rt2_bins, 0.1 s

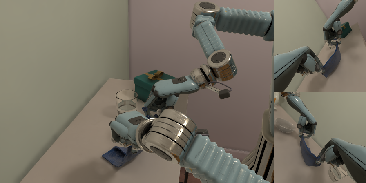R 422 269 114, 12 6 -99, 87 48 14, 0, tips 18 76 127, 18 93 127, 7 70 78, -10 64 58, -22 62 51. L 433 406 107, 11 -8 -99, -81 58 -13, 0, tips 17 -74 126, 19 -90 126, 7 -67 78, -10 -63 58, -22 -62 51. Camera 204 830 513, 40 -79 -46, -89 -45 0

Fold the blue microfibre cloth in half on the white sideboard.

0 136 130 140 128 126 137 254 128 128 128 128 128 128 128 128 128 128 128 128 128 128 128 131 130 140 127 127 137 254 128 128 128 128 128 128 128 128 128 128 128 128 128 128 128
